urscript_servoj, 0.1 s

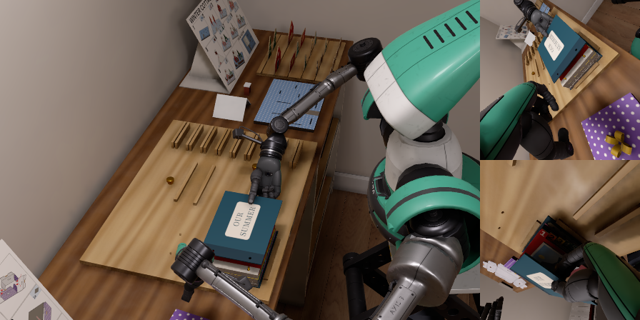R joints 61 84 -79 125 128 -34 108, 398 -128 915, 21 98 5, 1 4 -100, 0, tips 15 40 125, 23 54 125, 7 54 125, -10 43 56, -22 41 51. L joints 77 62 -69 101 109 -65 -75, 506 178 940, 30 -6 -95, 19 98 0, 18, tips 17 -23 107, 17 -70 108, 6 -44 74, -10 -40 66, -21 -39 59. Torso joints 238. Base. Camera 349 1049 1923, 5 -80 -60, -100 -7 0
servoj([1.0590, 1.4741, -1.3830, 2.1779, 2.2331, -0.5978, 1.8804]) # right
rq_move(255) # right
set_thumb([0.015, 0.040, 0.125]) # right
set_index([0.023, 0.054, 0.125]) # right
set_middle([0.007, 0.054, 0.125]) # right
set_ring([-0.010, 0.043, 0.056]) # right
set_little([-0.022, 0.041, 0.051]) # right
servoj([1.3457, 1.0774, -1.2078, 1.7703, 1.9083, -1.1264, -1.3052]) # left
rq_move(206) # left
set_thumb([0.017, -0.023, 0.107]) # left
set_index([0.017, -0.070, 0.108]) # left
set_middle([0.006, -0.044, 0.074]) # left
set_ring([-0.010, -0.040, 0.066]) # left
set_little([-0.021, -0.039, 0.059]) # left
set_torso([0.238])
set_base([0.000, 0.000, 0.0000])

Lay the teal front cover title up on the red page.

servoj([1.0599, 1.4741, -1.3824, 2.1781, 2.2336, -0.5989, 1.8807]) # right
set_thumb([0.016, 0.055, 0.120]) # right
set_index([0.022, 0.049, 0.123]) # right
set_middle([0.006, 0.046, 0.122]) # right
set_little([-0.021, 0.041, 0.052]) # right
set_thumb([0.017, -0.024, 0.107]) # left
set_middle([0.006, -0.043, 0.074]) # left
set_ring([-0.010, -0.041, 0.065]) # left
set_little([-0.022, -0.039, 0.059]) # left
set_base([0.000, 0.000, 0.0004])
